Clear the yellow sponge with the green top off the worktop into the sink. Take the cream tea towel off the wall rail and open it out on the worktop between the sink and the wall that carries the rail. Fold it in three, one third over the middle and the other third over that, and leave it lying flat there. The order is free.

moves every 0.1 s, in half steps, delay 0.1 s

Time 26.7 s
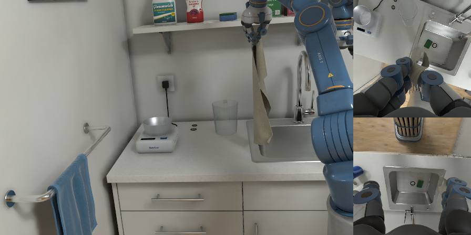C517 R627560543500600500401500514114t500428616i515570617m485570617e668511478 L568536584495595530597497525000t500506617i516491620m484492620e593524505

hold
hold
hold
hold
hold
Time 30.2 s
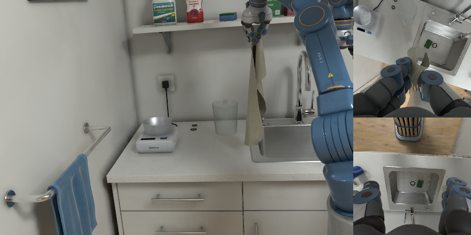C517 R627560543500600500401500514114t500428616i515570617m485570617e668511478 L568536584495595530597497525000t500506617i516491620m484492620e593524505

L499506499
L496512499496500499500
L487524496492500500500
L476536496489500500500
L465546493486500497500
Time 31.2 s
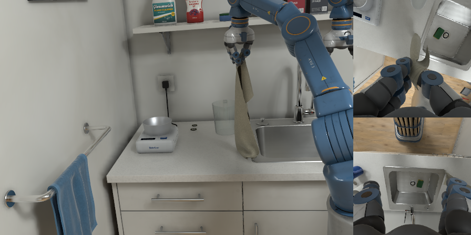C517 R627560543500600500401500514114t500428616i515570617m485570617e668511478 L549557581497599511597501525000t500506617i516491620m484492620e584532512

L433556488490500499500e466530520
L433558488493500499500e470530519
L436560488493500499500e468528516
L438560489493500499500e463530512
L438560489496500499500e465530513
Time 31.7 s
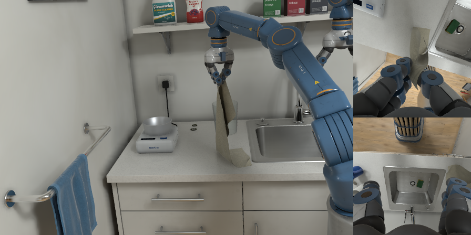C517 R627560543500600500401500514114t500428616i515570617m485570617e668511478 L531573578498600502597501525000t500506617i516491620m484492620e574540516

L436560488496500499500
L436560488
L438562489
L438562489
L436562488501500501500
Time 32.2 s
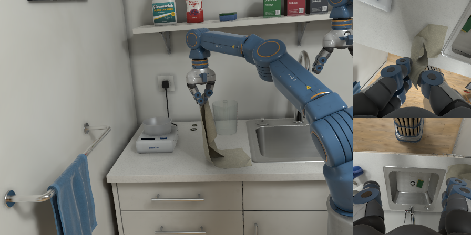C517 R627560543500600500401500514114t500428616i515570617m485570617e668511478 L513591575499600500597501525000t500506617i516491620m484492620e564549518

L436560488503500503500
L438560489503500503500
L438562489503500503500
L436562488504500504500
L438562489507500507500
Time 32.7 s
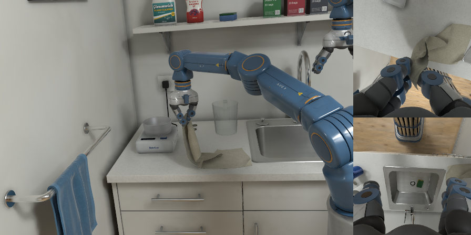C517 R627560543500600500401500514114t500428616i515570617m485570617e668511478 L496608572497600503597502525000t500506617i516491620m484492620e553559517

L439562491509500508500
L441564489509500508500
L441564489509500508500e477538495
L442562488511500508500e479538499
L445558491510500510500
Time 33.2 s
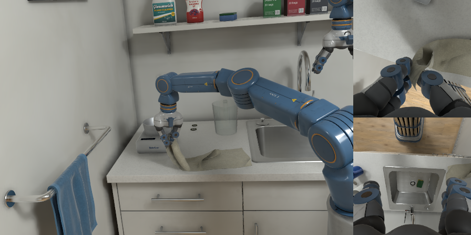C517 R627560543500600500401500514114t500428616i515570617m485570617e668511478 L480626569489599511597508525000t500506617i516491620m484492620e546569516

L450552490509500508500
L458548492509500508500
L462544493509500508500
L469540495507500510500
L472534495506500508500t500502500i499497501m501497501
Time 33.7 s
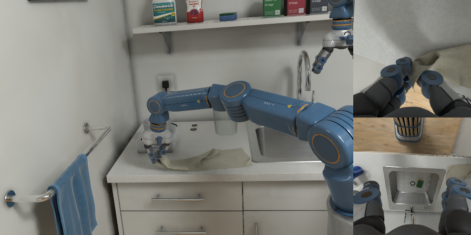C517 R627560543500600500401500514114t500428616i515570617m485570617e668511478 L468639567481597518596514526000t500506617i516491620m484492620e541576513

L476526499506500506500t500513502i499490500m501493499
L479518499506500506500t500519500i499484498m501487497
L483512500506500506500t500518500i499484498m501484498
L483508500506500506500t500515499i500486498m500487498
L479508502507500507500t500507499i500491499m500489500
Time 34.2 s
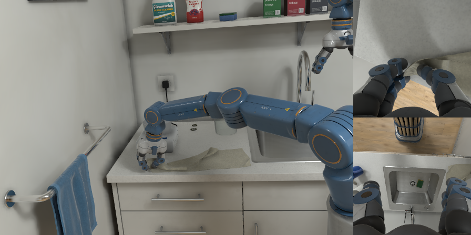C517 R627560543500600500401500514114t500428616i515570617m485570617e668511478 L463644567476594523595517527021t500524617i515479618m485481617e538580512

L470508502509500511500t500503499
L465506505511500514500t500501499
L462500505514500514500
L462494505514500514500
L469476503510498510500
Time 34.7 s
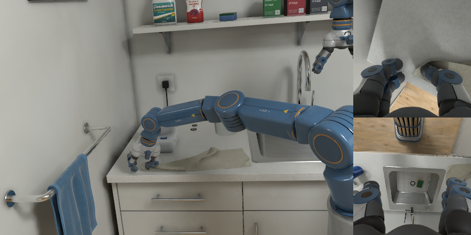C517 R627560543500600500401500514114t500428616i515570617m485570617e668511478 L453645568466588533592525529029t500527616i515474618m485475618e536582510

L486460503504494504500t500497500i500503500m500503500
L513448501500486494500t500498499i500502499m500502499
L537446500497474483500t500497499i500502499m500503499
L557450500497460475500t500496500i500504500m500504500
L571462497496448468500t500498500i500502500m500502500e531476522
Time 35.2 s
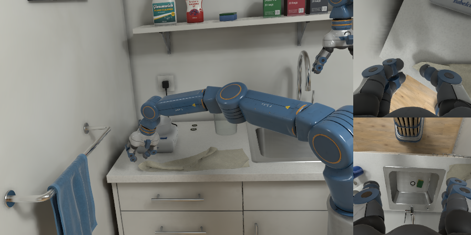C517 R627560543500600500401500514114t500428616i515570617m485570617e668511478 L458632569468591527587517547025t500524615i515477617m485477617e540573512

L578466498494440463500
L578470498494436463500
L574470497496434468500t500498499i500502499m500502499
L568472494497434472500t500499500i500501500m500501500
L558472492498432479500
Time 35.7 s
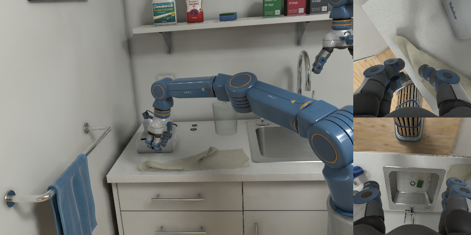C517 R627560543500600500401500514114t500428616i515570617m485570617e668511478 L478624568487599510547497588020t500522615i515479617m485479617e547568516

L551472491497430483500t500499500i500501500m500501500
L548474491494428486500e530488510
L545474491496428487500t500500501e528490511
L540478491496434490500
L534480491497446492500
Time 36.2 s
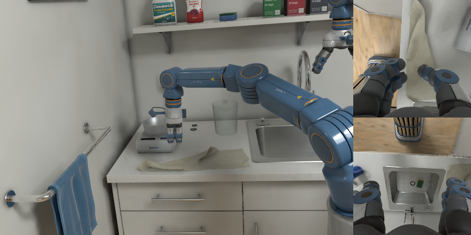C517 R627560543500600500401500514114t500428616i515570617m485570617e668511478 L491617566496600501483498598019t500522616i515479617m485480617e555563519

L520488494497468494500
hold
hold
hold
L507496499501492499500
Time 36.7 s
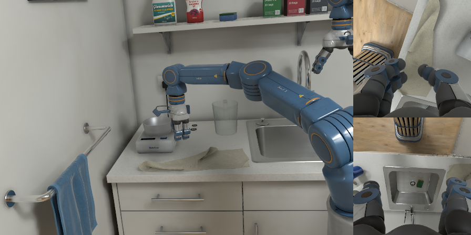C517 R627560543500600500401500514114t500428616i515570617m485570617e668511478 L493616565498600500469500595020t500522616i515479617m485480617e556562519

L511492497500484497500
hold
hold
L500500500500500500500
hold
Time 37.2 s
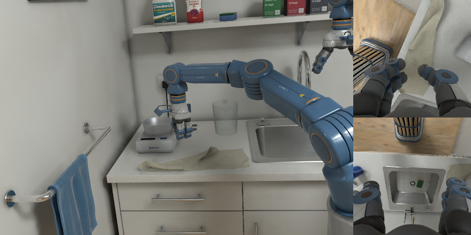C517 R627560543500600500401500514114t500428616i515570617m485570617e668511478 L495615565500600500462500593020t500522616i515479617m485480617e557561519

L500500500
L494508497503504500500
L490522496506512500500
L482540496511522503500
L473556496514532503500
L469572495516536504500e486526503
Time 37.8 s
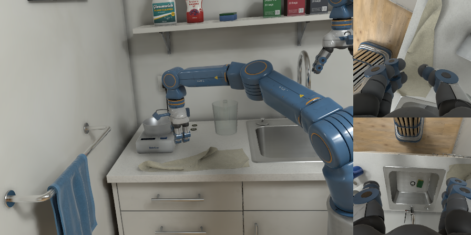C517 R627560543500600500401500514114t500428616i515570617m485570617e668511478 L492621565499600506474494596020t500522616i515479617m485480617e557563520

L469582495517534503500e483534500
L477580495514526503500e483532500
L486570497509518503500e484530499
L494554497e490530501
L499540499
